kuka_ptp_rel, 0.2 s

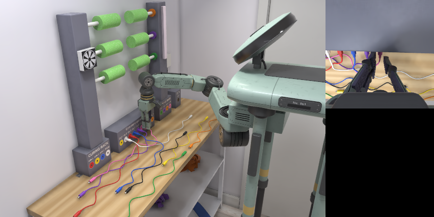R joints 60 103 -74 106 106 -100 49, 688 -33 75, 3 0 -100, 3 -100 0, 20. Torso joints 579. Base. Camera -66 1091 753, 46 -79 -40, -87 -49 -3

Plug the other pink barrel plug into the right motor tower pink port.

PTP_REL {A1 0.01, A2 0.85, A3 2.65, A4 2.44, A5 1.94, A6 -1.27, A7 -1.82}
